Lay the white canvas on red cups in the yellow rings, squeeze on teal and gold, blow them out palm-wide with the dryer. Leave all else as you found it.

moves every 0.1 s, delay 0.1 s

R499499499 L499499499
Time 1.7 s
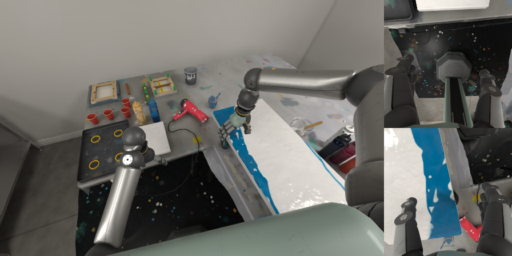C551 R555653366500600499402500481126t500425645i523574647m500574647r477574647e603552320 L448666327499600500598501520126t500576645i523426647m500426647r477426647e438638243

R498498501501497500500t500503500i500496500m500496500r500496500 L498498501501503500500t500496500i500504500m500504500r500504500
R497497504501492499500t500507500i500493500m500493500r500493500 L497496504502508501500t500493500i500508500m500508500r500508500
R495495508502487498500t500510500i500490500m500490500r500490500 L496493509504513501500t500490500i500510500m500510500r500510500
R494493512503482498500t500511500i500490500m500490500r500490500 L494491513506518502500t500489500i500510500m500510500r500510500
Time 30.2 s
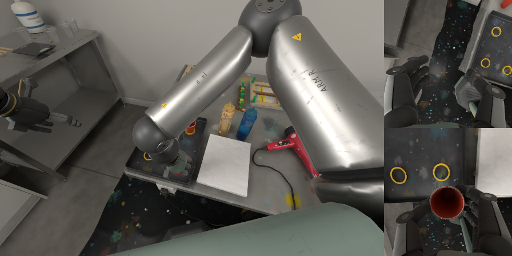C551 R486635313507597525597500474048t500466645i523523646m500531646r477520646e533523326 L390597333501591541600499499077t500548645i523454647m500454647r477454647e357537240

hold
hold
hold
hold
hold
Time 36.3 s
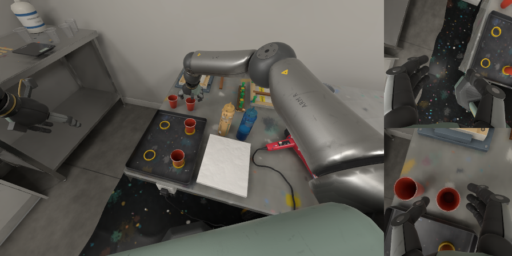C551 R499638421496588547600499509076t500453645i523546647m500546646r477546647e546546333 L390597333501591541600499499077t500548645i523454647m500454647r477454647e356537239

R501521499t500501500i500499500m500498500r500499500
R501518498t500505500i500496500m500495500r500495500
R501514499
R501507499t500504500i500495500m500496500r500495500
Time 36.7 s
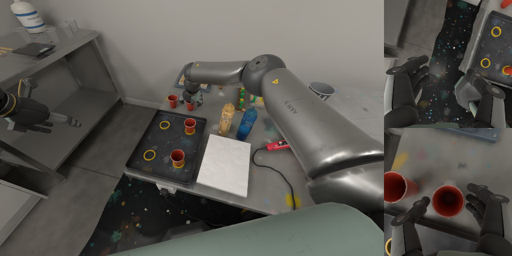C551 R499648421496588547600500509071t500454645i523544647m500543646r477544647e544553333 L390597333501591541600499499077t500548645i523454647m500454647r477454647e356537239

Rt500501500i500499500m500499500r500499500
Rt500505500i500497500m500497500r500497500
Rt500502500
Rt500505500i500495500m500495500r500495500
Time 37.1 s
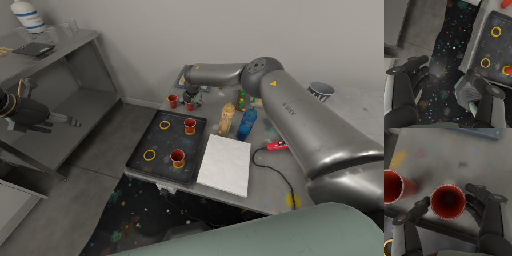C551 R499649421496588547600500509065t500458645i523541647m500541646r477541647e544554333 L390597333501591541600499499077t500548645i523454647m500454647r477454647e356537239

Rt500505500i500495500m500495500r500495500
Ri500495500m500495500r500495500
Rt500505500i500495500m500495500r500495500
Rt500505500i500495500m500495500r500495500
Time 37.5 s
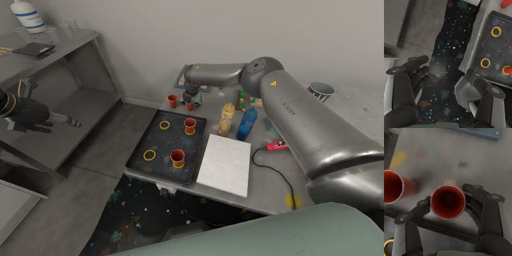C551 R499649421496588547600500509056t500462645i523537647m500536647r477536647e544554333 L390597333501591541600499499077t500548645i523454647m500454647r477454647e356537239

Rt500505500i500495500m500495500r500495500
Rt500505500i500494500m500495500r500495500
Rt500500499i500494500m500501500r500495500
Ri500494500m500501500r500495500
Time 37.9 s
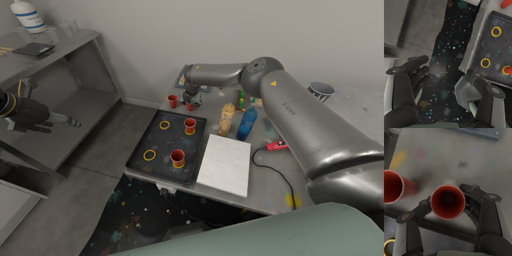C551 R499649421496588547600500509049t500466645i523530647m500532647r477530647e544554333 L390597333501591541600499499077t500548645i523454647m500454647r477454647e356537239

Ri500494500r500494500
Ri500494500m500499500r500494500
Ri500494500r500499500
Ri500494500
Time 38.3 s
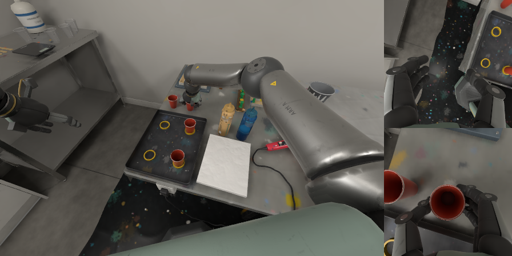C551 R499649421496588547600500509051t500464645i523524647m500533647r477525647e544554333 L390597333501591541600499499077t500548645i523454647m500454647r477454647e356537239

Rt500501500i500499499r500498499
Rt500505500i500498499m500498500r500496499
Rt500507500m500497500r500495499
Rm500497499r500496499
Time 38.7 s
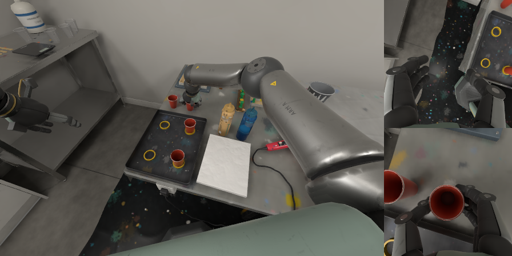C551 R499649421496588547600500509050t500465645i523522647m500532647r477524647e544554333 L390597333501591541600499499077t500548645i523454647m500454647r477454647e356537239

Rt500506499i500497499
Ri500496499r500496499
hold
R501497499m500498500
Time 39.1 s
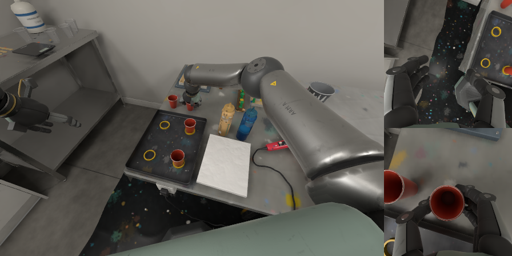C551 R499649421496588547600500509047t500466645i523522647m500531646r477524647e544554333 L390597333501591541600499499077t500548645i523454647m500454647r477454647e356537239

R501486499
R499473496
R491466485500499501500
R482470473500497500500
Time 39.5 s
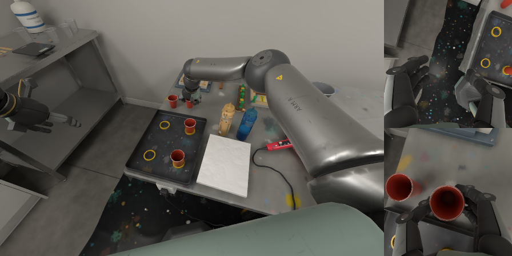C551 R498641419496588547600500509047t500466645i523522647m500531646r477524647e545550333 L390597333501591541600499499077t500548645i523454647m500454647r477454647e356537239

R474481464500495500500
R469493457499495500500
R468499456499495500500
R467499455500494500500
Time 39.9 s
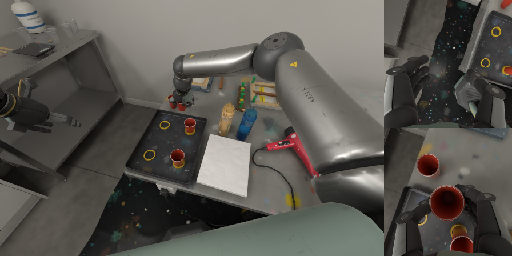C551 R486635404493588546599500515047t500466645i523522647m500531646r477524647e548541333 L390597333501591541600499499077t500548645i523454647m500454647r477454647e356537239

R469499453500494500500
R473499452499495500500
R477498450499494501500
R482499449500494501500
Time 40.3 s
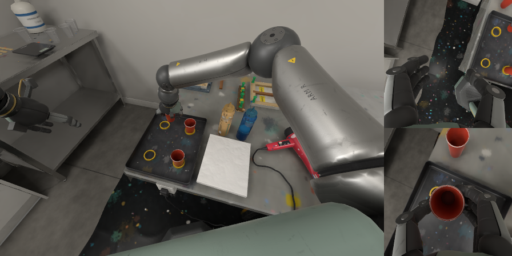C551 R473635383489589545597499524047t500466645i523522647m500531646r477524647e544538332 L390597333501591541600499499077t500548645i523454647m500454647r477454647e357537239

R488499446500494500500
R492499445500494500500
R495499444500495500500e493493497
R497499444499495500500e492493497
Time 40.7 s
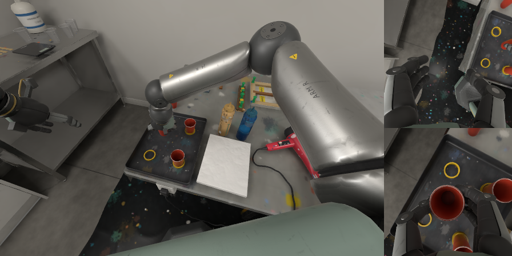C551 R467635360485588545595500533047t500466645i523522647m500531646r477524647e542536331 L390597333501591541600499499077t500548645i523454647m500454647r477454647e357537239

R498499446499494500500e490495497
R499499447500495500500
R499499455500496500500
R499499467500497500500
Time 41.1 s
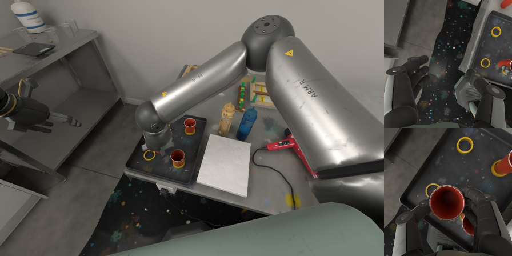C551 R466635337482588543592500540047t500466645i523522647m500531646r477524647e537533330 L390597333501591541600499499077t500548645i523454647m500454647r477454647e356537239

R500500482500498500500
R501500494
hold
R501499499
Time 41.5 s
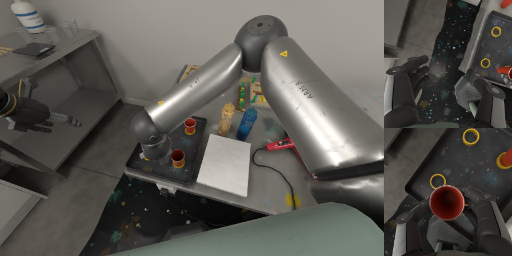C551 R465635331481588543591499542047t500466645i523522647m500531646r477524647e534533329 L390597333501591541600499499077t500548645i523454647m500454647r477454647e357537240

hold
hold
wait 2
R492503506
R482506512
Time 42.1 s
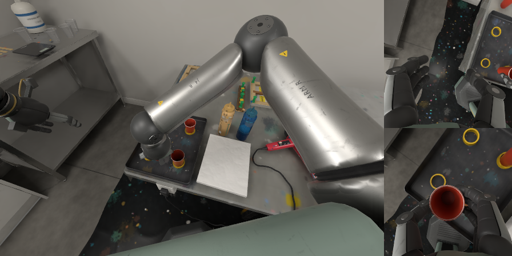C551 R465635331481588543591500542047t500466645i523522647m500531646r477524647e534533329 L390597333501591541600499499077t500548645i523454647m500454647r477454647e357537240

R476508515
R476509516
R480511513
R487514509
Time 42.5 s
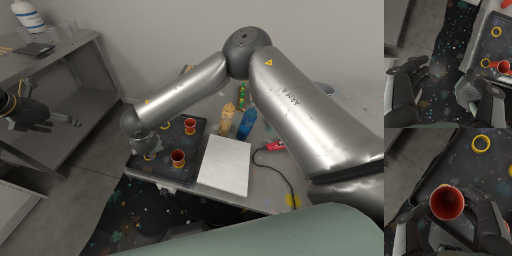C551 R455639338481588543591499542047t500466645i523522647m500531646r477524647e528537328 L390597333501591541600499499077t500548645i523454647m500454647r477454647e357537239

R494515504
R499515500
R501513499
R501510499t500504499i500498500m500499500
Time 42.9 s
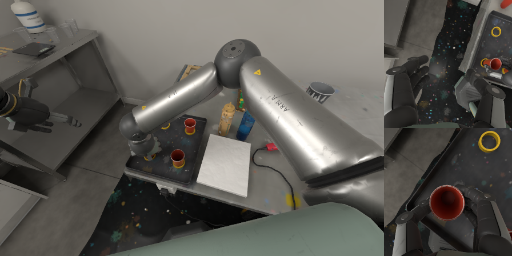C551 R452646340481588543591499542047t500466645i523522647m500531646r477524647e525542327 L390597333501591541600499499077t500548645i523454647m500454647r477454647e357537239

R501505499t500501500i500499500r500499500
Rt500499500i500501500m500501500r500501500
hold
Rt500499500i500501500m500502500r500501500
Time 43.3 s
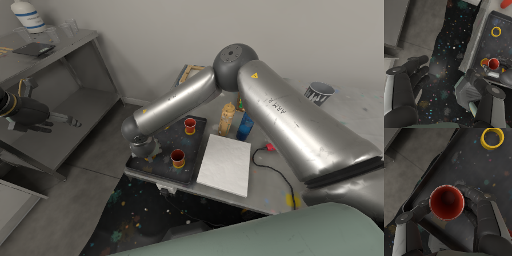C551 R452649340481588543591500542049t500465645i523523647m500531647r477525647e524544327 L390597333501591541600499499077t500548645i523454647m500454647r477454647e357537239

Rt500499500i500501500r500501500
Rt500497500i500503500m500503500r500503500
Rt500493500i500509500m500507500r500509500
Rt500490500i500515500m500510500r500515500
